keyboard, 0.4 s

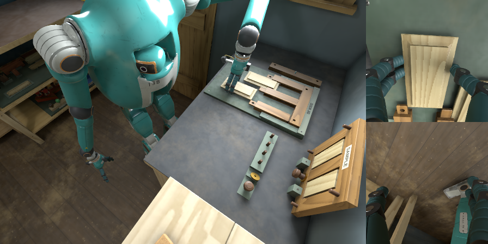R -497 1104 366, 20 97 -13, -13 16 98, 126, tips 0 -75 146, 12 74 147, -12 74 147. L 234 583 596, 1 100 -2, 56 1 83, 72, tips 0 46 145, 12 -43 146, -12 -43 146. Base. Camera 1461, -1 83 55, 100 1 0

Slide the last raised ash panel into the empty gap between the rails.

L> d8 s5 x14
